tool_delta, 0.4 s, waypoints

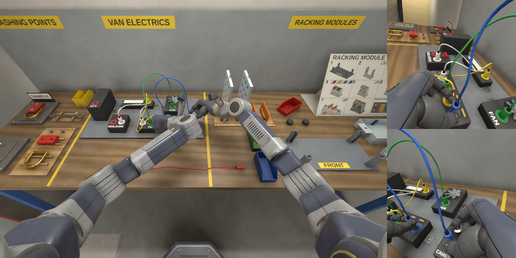R -13 520 528, -72 69 -11, -19 -4 98, 3, tips 15 35 124, 15 61 126, 6 45 63, -10 43 57, -22 42 51. L -132 526 522, -3 67 74, 100 3 1, 4, tips 15 -34 124, 16 -61 125, 7 -45 63, -10 -43 56, -22 -42 51. Base. Head 0 49. Camera 612, 0 75 66, 100 0 0

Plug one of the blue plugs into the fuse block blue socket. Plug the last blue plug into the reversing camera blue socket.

R494499511500500500497t501507498i501491498m500500500r500500500l500500500 L494500509500500500496t500494498i501506498m500500500r500500500l501501501 B500500500 E500500
